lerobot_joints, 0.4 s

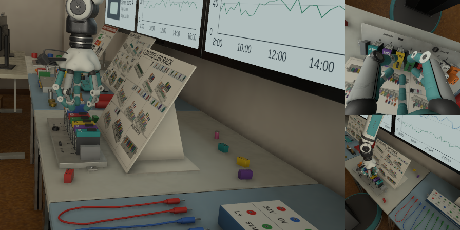R joints 24 70 136 0 -26 -78, 245 -83 903, 0 0 -100, 59 81 0, 46, tips 0 -31 147, 29 -9 146, 18 25 146, -18 25 147, -30 -9 146. Torso joints 983. Base. Camera 124 -1185 1160, 32 92 -24, 95 -31 9
{"j1.pos": 24.4, "j2.pos": 69.8, "j3.pos": 136.2, "j4.pos": -0.2, "j5.pos": -25.9, "j6.pos": -78.3, "grip.pos": 29, "thumb_x.pos": 0.0, "thumb_y.pos": -31.1, "thumb_z.pos": 146.6, "index_x.pos": 29.1, "index_y.pos": -9.2, "index_z.pos": 146.4, "middle_x.pos": 18.4, "middle_y.pos": 25.3, "middle_z.pos": 146.4, "ring_x.pos": -18.3, "ring_y.pos": 25.2, "ring_z.pos": 146.9, "little_x.pos": -29.7, "little_y.pos": -9.2, "little_z.pos": 146.4, "t1.pos": 983.4, "forward.pos": 0.0, "left.pos": 0.0, "turn_left.pos": 0.0}

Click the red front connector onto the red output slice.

{"j1.pos": 47.1, "j2.pos": 70.0, "j3.pos": 129.5, "j4.pos": 0.3, "j5.pos": -19.8, "j6.pos": -69.4, "grip.pos": 29, "thumb_x.pos": 0.0, "thumb_y.pos": -30.6, "thumb_z.pos": 146.6, "index_x.pos": 28.9, "index_y.pos": -9.2, "index_z.pos": 146.4, "middle_x.pos": 18.0, "middle_y.pos": 24.9, "middle_z.pos": 146.3, "ring_x.pos": -17.9, "ring_y.pos": 24.7, "ring_z.pos": 146.8, "little_x.pos": -29.0, "little_y.pos": -9.2, "little_z.pos": 146.3, "t1.pos": 983.4, "forward.pos": -0.1, "left.pos": 0.1, "turn_left.pos": 0.0}
